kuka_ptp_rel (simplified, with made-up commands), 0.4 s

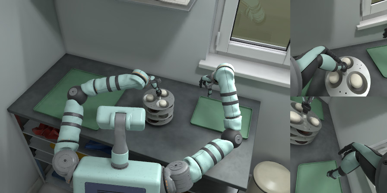R joints 91 72 -11 81 129 -130 44, 618 -344 198, 0 0 -100, 87 50 0, 42, tips 12 2 104, 13 76 105, 5 36 62. L joints 134 37 -68 88 103 -94 129, 591 -112 205, 7 -48 -88, -99 -13 -1, 0, tips 14 -34 105, 15 -44 105, 5 -36 62. Torso joints 65. Base. Camera -476 -177 1155, 73 9 -68, 12 -99 0

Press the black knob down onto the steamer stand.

R: PTP_REL {A1 0.23, A2 -0.19, A3 -0.11, A4 -0.35, A5 -0.15, A6 -0.08, A7 -0.12}
R: GRIP(42.0)
L: PTP_REL {A1 -0.73, A2 0.11, A3 -0.25, A4 0.73, A5 -0.85, A6 0.51, A7 0.30}
L: SET_thumb({thumb_x 1.5, thumb_y -14.3, thumb_z -6.9})
L: SET_index({index_x 2.6, index_y 14.8, index_z -7.2})
L: SET_middle({middle_x 0.0, middle_y 0.1, middle_z -3.3})
